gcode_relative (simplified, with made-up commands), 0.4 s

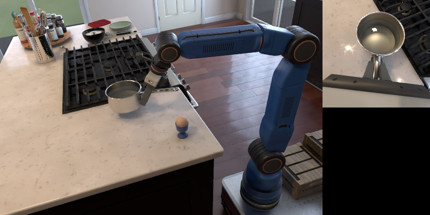R 809 -220 990, 37 -26 -89, -56 -83 1, 16. Camera 954 718 1603, -18 -80 -57, -95 29 -10

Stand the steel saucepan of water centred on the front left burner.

G91 G1 X-6.9 Y-20.4 Z25.7 A0.0 B-0.4 C-4.9 S1.4
